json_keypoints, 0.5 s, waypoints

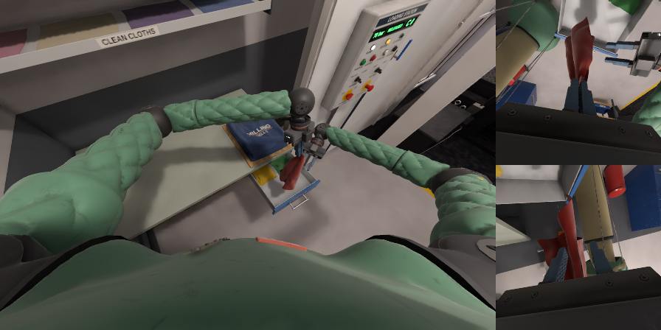R 570 -292 940, -78 49 -39, -53 -85 0, 40. L 524 -211 1124, -25 -19 -95, 60 -80 0, 3. Base. Head 0 58. Camera 134 -6 1665, 52 0 -85, 0 -100 0
{"right": {"points": [663.0, -351.2, 986.8, 585.5, -266.8, 940.3, 553.5, -317.5, 940.2]}, "left": {"points": [554.6, -188.0, 1237.5, 531.3, -219.7, 1123.6, 517.5, -201.5, 1123.6]}, "base": [0.0, 0.0, 0.000], "head": [-0.002, 1.013]}

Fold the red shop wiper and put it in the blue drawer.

{"right": {"points": [665.0, -347.3, 987.0, 588.6, -262.5, 939.3, 556.2, -312.9, 939.4]}, "left": {"points": [553.0, -191.2, 1238.6, 528.1, -221.3, 1124.5, 515.4, -201.5, 1124.5]}, "head": [-0.003, 1.010]}
